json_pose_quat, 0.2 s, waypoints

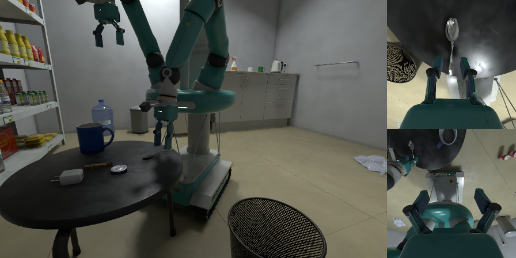R 475 -95 841, 0 0 -100, 0 -100 0, 96. L 504 150 508, 17 -4 -98, -21 -98 0, 40. Camera 989 493 709, -88 -41 -25, -42 91 1
{"right": {"position": [0.475, -0.095, 0.841], "rotation": [0.000, -1.000, 0.000, 0.001], "gripper": 0.096}, "left": {"position": [0.504, 0.150, 0.508], "rotation": [0.011, 0.991, -0.103, 0.087], "gripper": 0.040}}

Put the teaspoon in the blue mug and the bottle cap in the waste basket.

{"right": {"position": [0.475, -0.095, 0.842]}, "left": {"position": [0.504, 0.150, 0.500], "rotation": [0.011, 0.990, -0.107, 0.086], "gripper": 0.030}}
